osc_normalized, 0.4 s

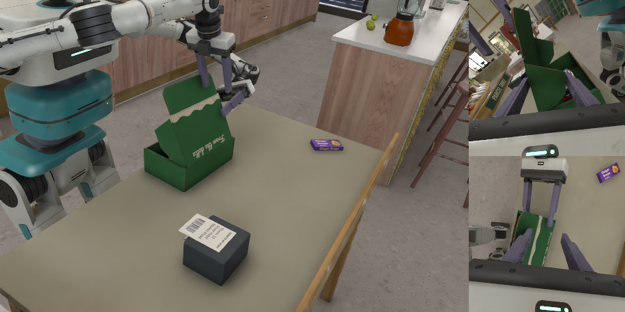R 432 219 1089, 8 27 -96, 100 -3 7, 66. L 408 262 972, -3 -97 -22, -88 13 -45, 81. Base. Camera 919 -759 1543, -32 78 -54, 89 44 10

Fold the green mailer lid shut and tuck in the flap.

[0.000, 0.000, 0.000, 0.000, 0.000, 0.000, -0.03, 0.000, 0.000, 0.000, 0.000, 0.000, 0.000, -0.17, 0.000, 0.000, 0.000]
